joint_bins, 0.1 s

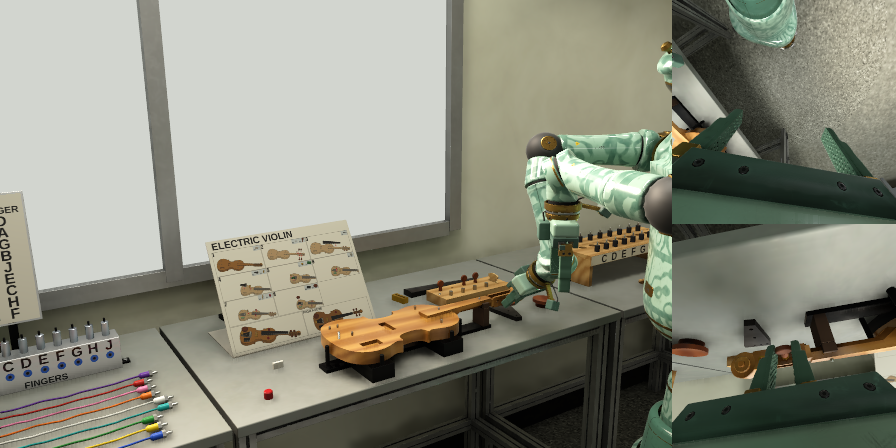R joints 103 -3 -147 105 -142 89 -41, 442 -163 72, 47 -51 -72, 72 69 -2, 20. L joints 101 55 -91 125 131 -111 106, 380 221 269, 0 0 -100, 0 100 0, 110. Torso joints 371. Base. Camera 576 1511 684, 19 -95 -23, -98 -19 -3

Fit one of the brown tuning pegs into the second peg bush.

128 129 127 127 128 126 127 0 128 128 128 128 128 128 128 255 128 128 128 128
